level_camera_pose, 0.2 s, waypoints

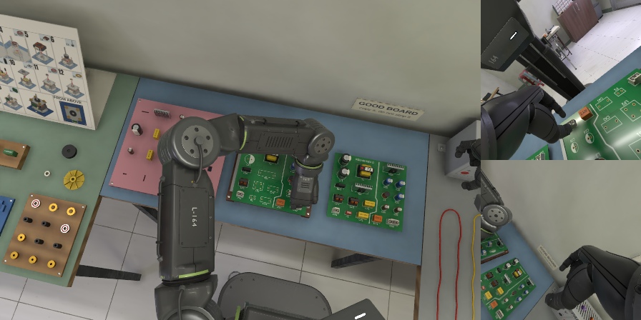R 401 652 205, 0 100 0, -4 0 100, 29, tips 13 10 104, 12 68 105, 6 37 63, -8 34 56, -18 32 50. L 136 940 213, 1 100 -2, 13 2 99, 6, tips 12 -26 104, 13 -52 105, 5 -38 53, -9 -36 47, -19 -35 43. Base. Camera 1009, 0 95 32, 100 0 0
R600663301500600500496500600029t500500500i500500500m500500500r500500500l500500500 L534735303501600498513502599006t500500500i500500500m500500500r500500500l500500500 B500500500

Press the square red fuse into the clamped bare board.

R600663301500600500496500600030r500500499 L522732315500600500485500599007i499499500m500501505r500502505l500501503
